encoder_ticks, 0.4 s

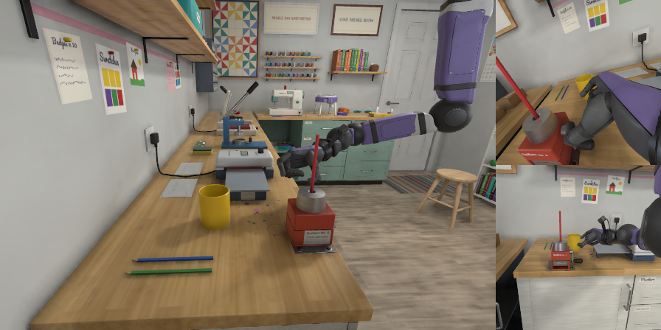R joints 115 -15 96 -55 -12 55, 110 -400 117, 81 -29 -50, -24 -96 17, 34, tips 15 11 114, 15 83 113, 6 37 87, -9 31 78, -18 33 70. Torso joints 535. Base. Camera 683 -563 353, -94 6 -33, 6 100 1
3354,1876,3144,1425,1906,2677,34,15,11,114,15,83,113,6,37,87,-9,31,78,-18,33,70,535,0,0,2048

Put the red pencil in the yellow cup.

3285,1860,3262,1397,1915,2938,10,17,28,103,17,67,105,6,36,87,-9,31,78,-17,33,71,535,0,0,2048
